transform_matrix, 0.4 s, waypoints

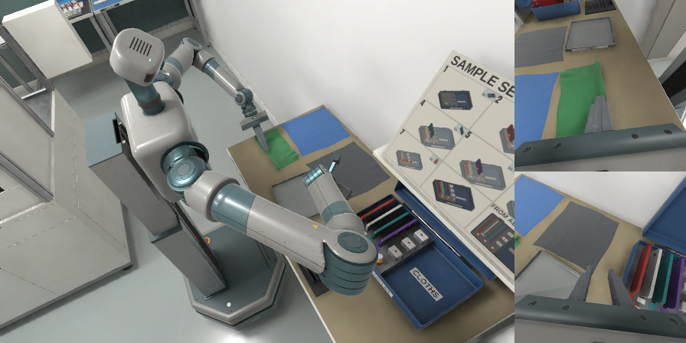R 522 -269 109, 47 18 -86, 35 -94 0, 38. L 400 173 18, 1 -67 -74, -100 -1 0, 0. Base. Camera 135 -803 1078, 12 63 -77, 90 -40 -18
right matrix: 0.811 0.349 0.470 0.522 0.300 -0.937 0.177 -0.269 0.502 -0.003 -0.865 0.109; gripper: 0.038
left matrix: 0.008 -1.000 0.006 0.400 -0.741 -0.010 -0.671 0.173 0.671 0.001 -0.741 0.018; gripper: 0.000
base: 0.000 0.000 0.000

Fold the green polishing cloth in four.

right matrix: 0.811 0.349 0.469 0.522 0.300 -0.937 0.177 -0.269 0.502 -0.003 -0.865 0.109
left matrix: 0.009 -1.000 0.005 0.399 -0.741 -0.010 -0.672 0.173 0.672 0.002 -0.741 0.035; gripper: 0.052
